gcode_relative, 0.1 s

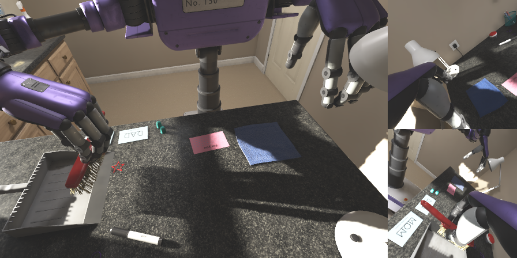R 665 -482 1023, 8 -2 -100, 6 100 -2, 30, tips 26 51 218, 36 107 219, 7 107 219, -22 107 213, -48 106 191. L 644 162 1132, 0 0 -100, -100 0 0, 168, tips 26 19 216, 37 -182 218, 7 -183 219, -22 -184 213, -49 -181 180. Camera 1068 -201 1423, -71 5 -70, 14 99 -7

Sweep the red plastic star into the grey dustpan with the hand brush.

T1 G91 G1 X0.0 Y2.1 Z0.9 A0.0 B0.0 C0.0 S15.0
